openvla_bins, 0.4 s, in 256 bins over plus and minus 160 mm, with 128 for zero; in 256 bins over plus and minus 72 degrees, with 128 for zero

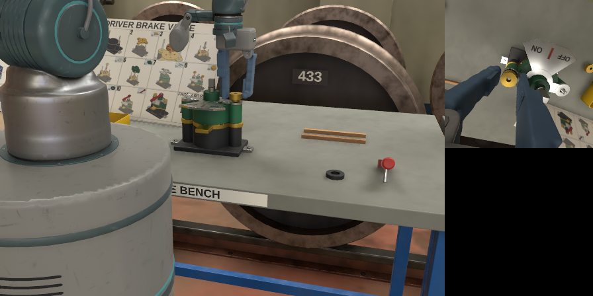R 13 -127 1147, 0 94 34, -96 -9 26, 35. Camera 1251, 1 -94 -33

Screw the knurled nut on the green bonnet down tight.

131 132 116 129 44 98 98
